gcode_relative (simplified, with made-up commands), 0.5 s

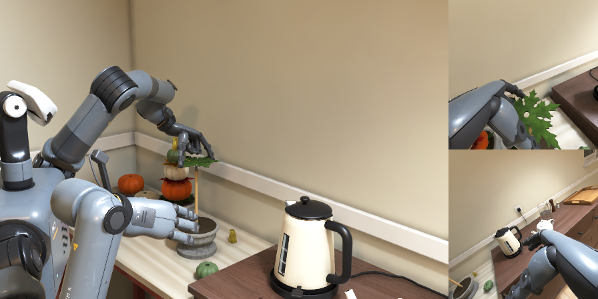R 360 -202 402, 12 84 -53, 97 -20 -10, 96, tips 17 -13 122, 29 106 123, 6 107 125, -18 107 121. L 473 437 306, 21 -36 -91, -85 -52 1, 66, tips 16 10 123, 28 -100 125, 6 -45 64, -14 -43 56. Base. Camera 355 -1151 833, 12 95 -29, 99 -12 1

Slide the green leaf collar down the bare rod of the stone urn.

T2 G91 G1 X0.4 Y-0.7 Z-2.8 A0.0 B0.0 C0.0 S50.8
